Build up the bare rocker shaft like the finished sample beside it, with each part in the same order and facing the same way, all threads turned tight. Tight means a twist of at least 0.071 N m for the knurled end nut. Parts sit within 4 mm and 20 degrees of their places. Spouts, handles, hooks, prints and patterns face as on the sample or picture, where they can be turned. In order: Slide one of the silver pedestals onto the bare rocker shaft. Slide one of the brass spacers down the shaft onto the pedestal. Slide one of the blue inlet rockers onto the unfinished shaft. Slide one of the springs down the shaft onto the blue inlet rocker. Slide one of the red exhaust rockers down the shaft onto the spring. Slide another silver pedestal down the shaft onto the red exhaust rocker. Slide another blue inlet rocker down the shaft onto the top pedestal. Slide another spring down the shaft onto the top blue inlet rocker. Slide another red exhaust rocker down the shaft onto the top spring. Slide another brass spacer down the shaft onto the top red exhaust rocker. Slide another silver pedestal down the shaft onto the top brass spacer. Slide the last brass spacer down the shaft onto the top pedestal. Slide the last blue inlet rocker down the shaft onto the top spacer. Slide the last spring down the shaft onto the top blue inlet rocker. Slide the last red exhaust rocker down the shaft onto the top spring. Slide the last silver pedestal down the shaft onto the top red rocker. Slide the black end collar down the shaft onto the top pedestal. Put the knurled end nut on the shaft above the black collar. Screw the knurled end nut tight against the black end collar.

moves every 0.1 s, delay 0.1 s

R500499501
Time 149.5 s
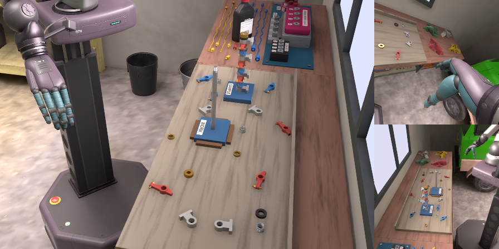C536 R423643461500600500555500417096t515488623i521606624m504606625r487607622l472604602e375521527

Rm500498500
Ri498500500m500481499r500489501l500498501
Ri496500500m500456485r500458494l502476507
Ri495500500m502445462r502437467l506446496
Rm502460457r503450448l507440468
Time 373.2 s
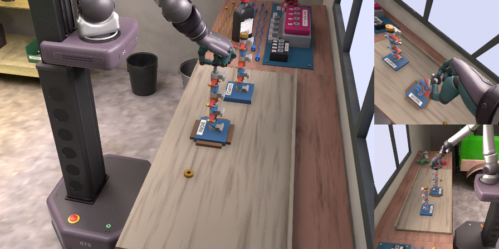C536 R521646524499598521600500504014t517526606i517566608m507544567r490542560l478541555e441539549

R499512500
R499512500
R499511501
R499509501
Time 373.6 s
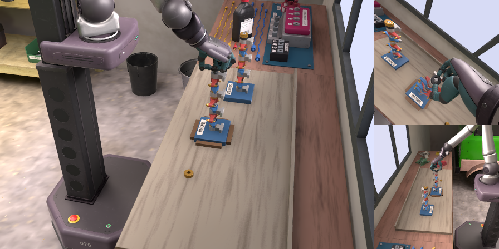C536 R521651524499598521600500504014t517526606i517566608m507544567r490542560l478541555e442540547

R499506500
hold
hold
hold
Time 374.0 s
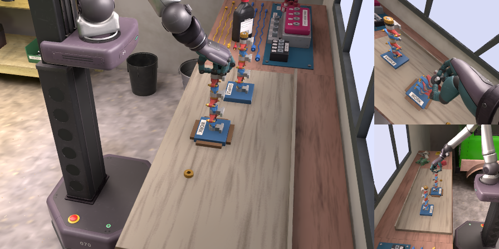C536 R521653524499598521600500504014t517526606i517566608m507544567r490542560l478541555e443541545

Rm500500501
Rt500501500i500499500m500500501
R499500501t500499500i500501500m500500499
Rt500496501i500503500m500500499
Rt499494500i499505500
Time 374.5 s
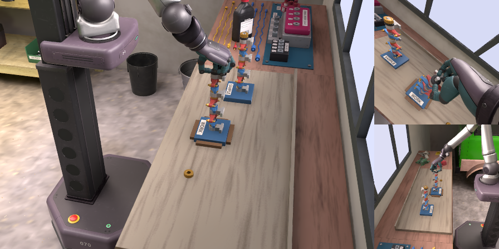C536 R521653524499598521600500504014t517526607i517567608m507544568r490542560l478541555e443541545

Rt499493500i499507499m500500503r500500502l500500502
Rt500497499m500500505
Ri500502500m500500505
Rt500501500m500500504r500500502l500500502
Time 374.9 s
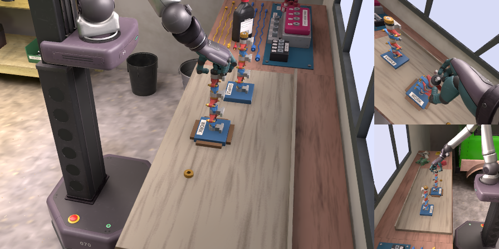C536 R521653524499598521600500504025t516519606i516573607m507544570r490541562l478541556e443541545

R499499500
R499498500r500500502
R499495500r500500502l501499501
R499491500
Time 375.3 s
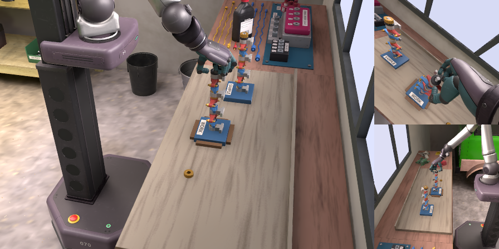C536 R521653524499598521600500504024t516520606i517574608m507543574r490541564l478541558e443541545

R499484499r500499501
R500479496l500499501
R500477493r500499501
R499479492
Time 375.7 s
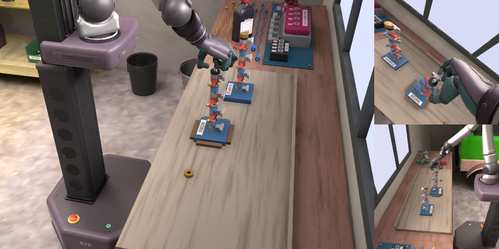C536 R521647523499598521600500504024t516520606i517573608m507544574r490541565l479539559e442540547

R499486493
R499493496
R499498499
hold
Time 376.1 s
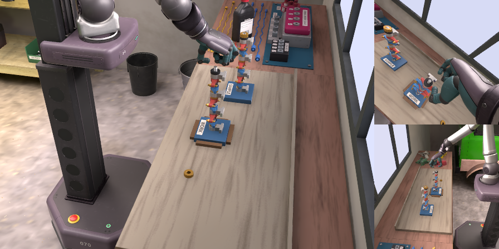C536 R521643521499598521600500504024t516520606i517573608m507544574r490540566l478539560e441539550

hold
Rt501500501i500501502
Rt501496508i498508510
Rt502485516i498519516
Rt500474515i499525513
Rt499475508i501519505
Ri501511499
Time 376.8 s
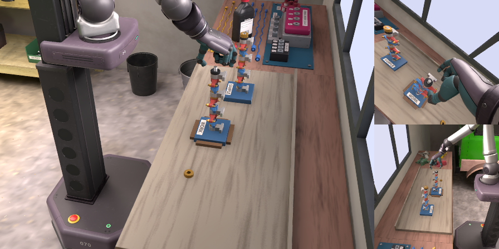C536 R521643521499598521600500504049t518505622i514594624m507544574r490540566l478539560e441539550

Rt498493499
hold
Ri500501500
hold
Rt500499500
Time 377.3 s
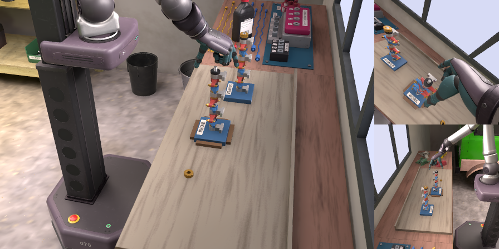C536 R521643521499598521600500504071t515488623i515606623m507544574r490540566l478539560e441539550

Rt500501500i500498501
R497496497t500512501i500483502
R495490492499499500500t500514502
R491488482498496500500t500513501i500487500
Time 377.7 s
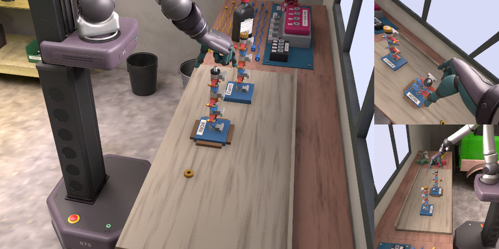C536 R521642520499598521600500504061t515494624i515595626m507544574r490540566l478539560e441539550

R487492472498493500500i500491499
R483506463497491500500t500504499i500489500
R480522457497489500500t500509499i500488500
R479536457496487499500t500510500i500495500
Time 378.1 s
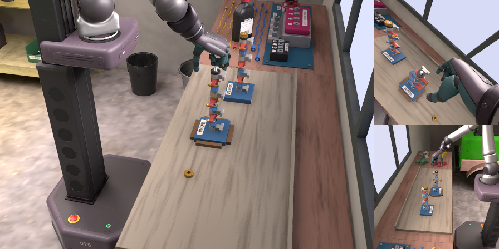C536 R517642510498598518599500513042t515505625i515580625m507544574r490540566l478539560e440540547

R479544457495486499500t500510500i500496500
R479549460495486499500t500499500
R480551461495486499500t500502500i500494500m500500499r500500498l501501498
R481553463495486498500t500503500i500499500m499500501r499500500l501500500
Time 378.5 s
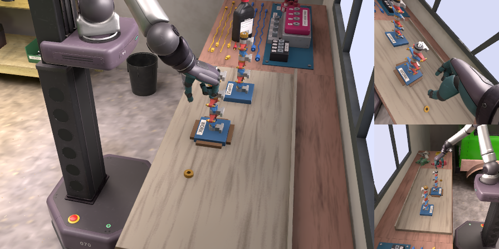C536 R510657494496599512596500529031t515513625i515574625m507544574r490540566l478539560e442549531

R481554464495485498500
R482555467495485498500t500505500m500500501r500500501l500500501e504543461
R483556469495485498500t500503499i500496499m500500499r500500499l500500499e504546463
R486554473495485497500t500501500i499500500m501500500r501500500l500501500e504545468
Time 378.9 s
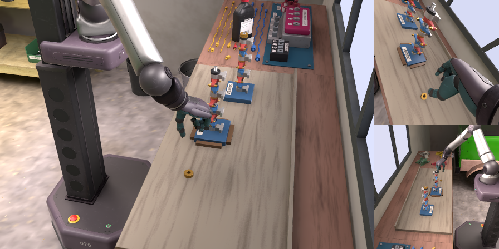C536 R504677481497600506589500546026t515518625i515574625m506543574r490540566l479539560e443563515

R488550477495487497500t500501500i500501500m500500501l500500501e502543472
R491542484496490498500m500500501r500500501l500500501
R495533490497494499500i500501500
R497521496499496499500
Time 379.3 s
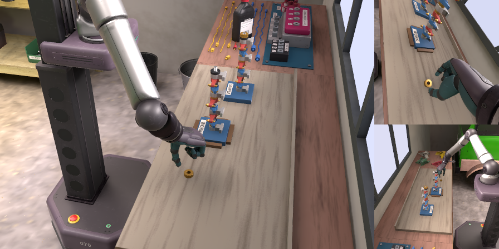C536 R500694473499600501581500559024t516519625i515574625m506543575r490540566l479539560e444579504

R499510499
hold
R500499501499500500500
hold
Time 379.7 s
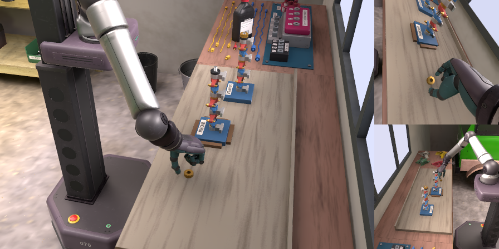C536 R500698472500600500579500561024t516519625i515574625m506543575r490540566l479539560e445584502

hold
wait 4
R499498502
hold
hold
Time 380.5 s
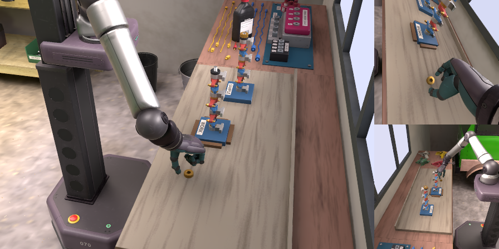C536 R500698472500600500579500561024t516519625i515574625m506543575r490540566l479539560e445583502

hold
R503505504
R507510506
R507515506
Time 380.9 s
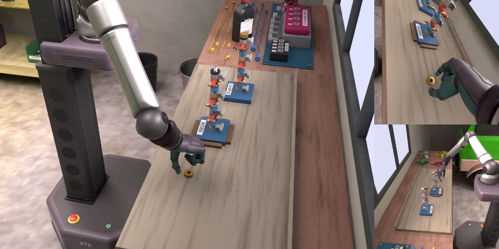C536 R500699473500600500579500561024t516519625i515574625m506543575r490540566l479539560e445583502

R503516503t500505500i500495500
R500513501
R499509501t499505500i500495500
Ri500498500
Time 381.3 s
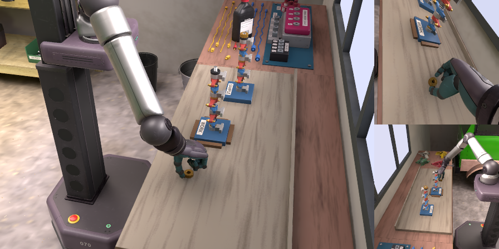C536 R502705474500600500579500561018t516523625i515570625m506543575r490540566l479539560e446587501

Rt500507499i501494499m500500498r500500499l500500498
Rt500502499i500498499m500500499l500500499
Rt501507498i501493498m500500498r500500498l500500499
Rt501512497i501488497m500500497r500500497l501500497
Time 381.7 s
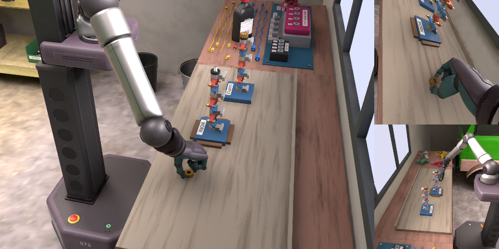C536 R502705474500600500579500561013t515527624i516567625m506543573r490540565l478539559e446588500

Rt501513497i501487497r500500497
Rm500500497r500500497
Rt501513497m500500497r500500497l501501498
Rm500500497l501501498
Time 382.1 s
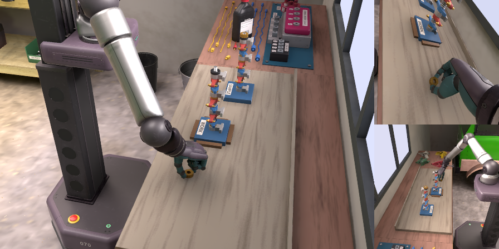C536 R502705474500600500579500561011t515528624i515565625m507543570r490540562l479539556e446588500

Rm500500497r500500497l500500498
Rm500500497l500500498
R500495501
R500488501i502488497m500500497r500501498l500501498
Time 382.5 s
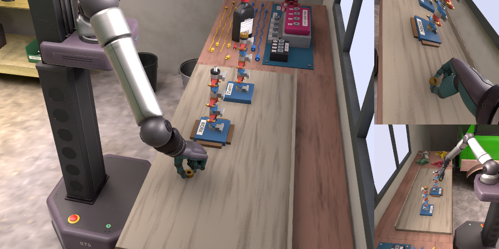C536 R502705474500600500579500561011t515528624i515565625m507544566r490540559l479540553e446588500

R501477504500499500500
R502466507500496500500
R505455513500493500500m500501499r499501499l500501499
R509447519500489500500
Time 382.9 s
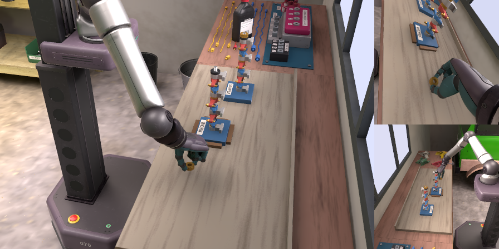C536 R502697475500600500578500563011t515529624i515565625m507544563r491541557l479541552e446583502

R512442525500485500500
R514441530500482500500m500501500r500502499
R515441532500480500500
R514442533501479500500
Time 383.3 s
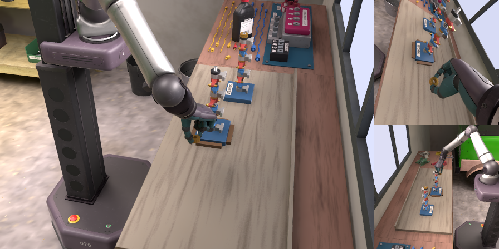C536 R507677484500600499565500576012t514529624i515565625m507545563r490542556l478542551e447571510

R514442534501479500500
R513443535500480500500e508473528
R513444538500481500500
R514446541500481501500
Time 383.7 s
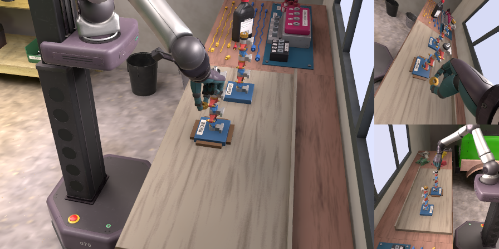C536 R512657495500600500544500590012t514529624i515565625m507545563r490543556l478542551e449560520

R514452543501482501500
R515458545501482500500
R515469546501483500500
R514484544500484500500
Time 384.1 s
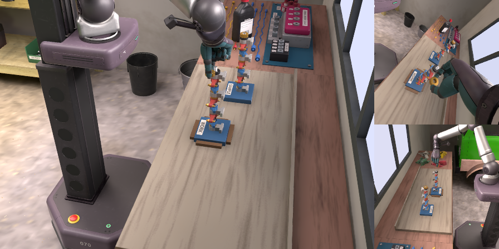C536 R518639513500600500520500598012t514529624i515565625m507545563r490543556l478542551e451551531

R511499537500486500500
R507509528500489500500
R504511518500493500500
hold
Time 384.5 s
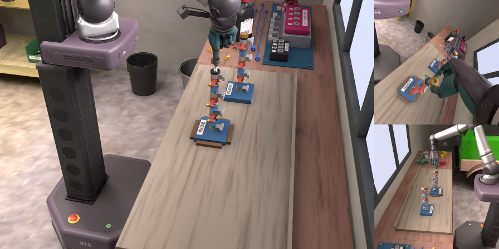C536 R521640523500600500506500600012t514529624i515565625m507545563r490543556l478542551e453551534

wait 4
R499500500
hold
R499500500
hold
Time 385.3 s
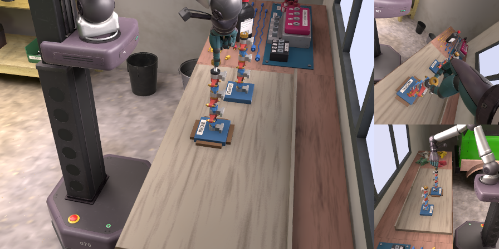C536 R521641524500600500505500600012t514529624i515565625m507545563r490543556l478542551e454551533

hold
R499501500
R498503500
R498505500
R498505500
R499505501
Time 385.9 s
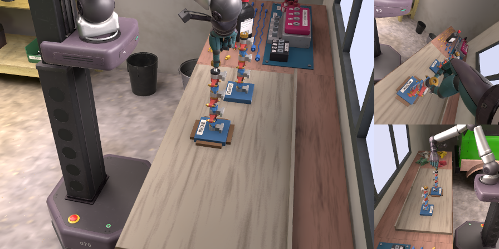C536 R521642524500600500505500600012t514529624i515565625m507545563r490543556l478542551e454551533

R499506501
R499506501
R499506500
R499504500
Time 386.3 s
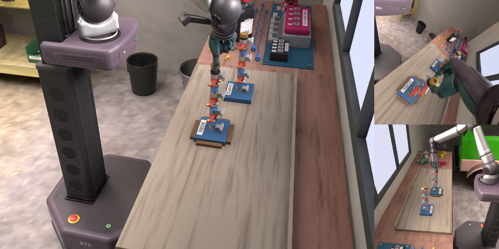C536 R521645524500600500505500600012t514529624i515565625m507545563r490543556l478542551e455552532

hold
R499499500t503512497
hold
hold
hold
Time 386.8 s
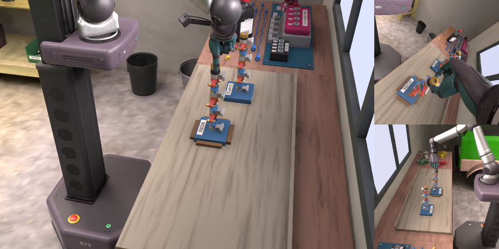C536 R521645524500600500504500600012t515529624i515565625m507545563r490543556l478542551e455552532

hold
hold
R499500500500520500500t502513497i502486496
R499500500500540500500t502514496i502485495
R498500500500555500500t502516496i502484495
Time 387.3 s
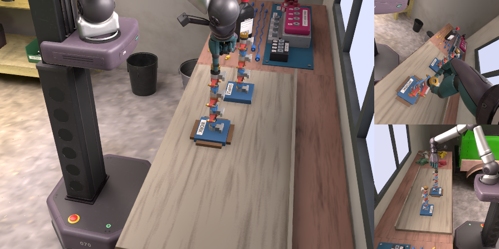C536 R521645524500600500516500599012t515529624i515565625m507545563r490543556l478542551e454552533

R498500500500558499500
R499500499500559499500
R499500499500559500500
R499500499500559500500
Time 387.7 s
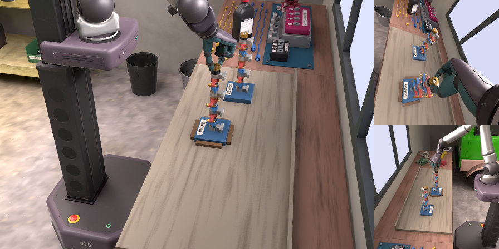C536 R521645524500600500576500564011t515529624i515565625m507545563r490543556l478542551e445543542

R499500500500558500500
R498500500499554499500
R498500500499549499500
R499500500499539500500
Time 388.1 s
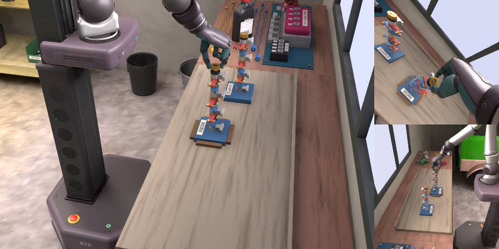C536 R521645524500600500600500501011t515529624i515565625m507545563r490543556l478542551e439537557

R499500499500524500500
hold
R499500499
hold
